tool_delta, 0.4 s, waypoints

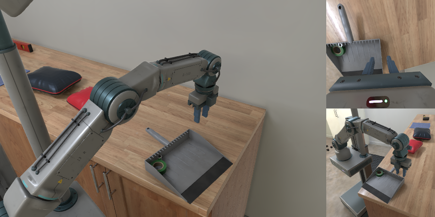R 111 628 825, -5 100 6, 71 -1 70, 35. Camera 765, -3 58 81, 100 4 0

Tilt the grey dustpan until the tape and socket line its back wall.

R501500495500500500500
